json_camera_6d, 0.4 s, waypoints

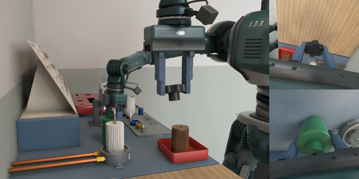R -80 130 928, -9 99 10, 48 13 -87, 75. L 78 -3 508, 1 99 15, -95 6 -30, 44. Base. Camera 1216, 0 -99 -15
{"right": {"position": [-0.080, 0.130, 0.928], "rotation": [0.871, 0.027, 0.490, 0.483, 0.130, -0.866], "gripper": 0.075}, "left": {"position": [0.078, -0.003, 0.508], "rotation": [0.306, 0.140, -0.942, -0.952, 0.058, -0.301], "gripper": 0.044}, "base": [0.000, 0.000, 0.000]}

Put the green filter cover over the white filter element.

{"right": {"position": [-0.077, -0.018, 0.883], "rotation": [0.872, 0.028, 0.489, 0.482, 0.130, -0.866], "gripper": 0.066}, "left": {"position": [0.078, -0.003, 0.507], "rotation": [0.309, 0.141, -0.941, -0.951, 0.059, -0.303], "gripper": 0.033}, "base": [0.000, 0.000, 0.000]}
